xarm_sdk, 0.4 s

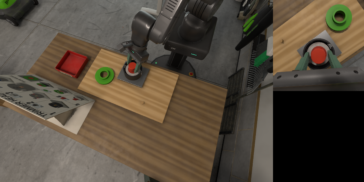R 431 -229 106, 26 -16 -95, -52 -85 0, 52. Camera 736 -64 676, -31 -16 -94, -37 93 -3
arm.set_servo_cartesian([430.9, -228.9, 105.7, -179.8, -17.8, -31.6])
arm.set_gripper_position(404)

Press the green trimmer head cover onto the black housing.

arm.set_servo_cartesian([433.2, -235.1, 134.8, -179.8, -17.8, -32.2])
arm.set_gripper_position(566)
